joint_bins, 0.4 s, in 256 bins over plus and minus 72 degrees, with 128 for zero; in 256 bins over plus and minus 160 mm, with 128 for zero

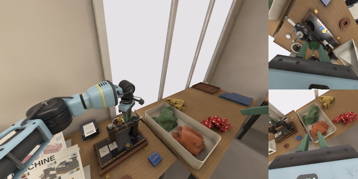R joints 132 96 -89 128 -86 78 22, 376 -409 1249, 66 17 -73, 24 -97 -1, 30. L joints 98 11 -86 67 -93 93 -61, 544 50 1050, 0 0 -100, -90 44 0, 37. Torso joints 508. Base. Camera 117 2 1464, 89 2 -45, 2 -100 0

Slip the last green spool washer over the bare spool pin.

128 128 128 128 128 128 128 69 133 127 130 127 131 133 128 87 128 128 128 128
